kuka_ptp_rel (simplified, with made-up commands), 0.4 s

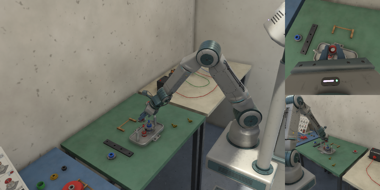R joints -34 27 -21 121 129 13 53, 603 172 136, 62 23 -75, 34 -94 0, 26. Torso joints 559. Base. Camera -165 1069 970, 55 -67 -50, -79 -60 -7

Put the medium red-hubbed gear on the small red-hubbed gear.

PTP_REL {A1 -4.06, A2 -0.85, A3 -2.63, A4 2.30, A5 3.46, A6 0.92, A7 -2.53}
GRIP(1.3)
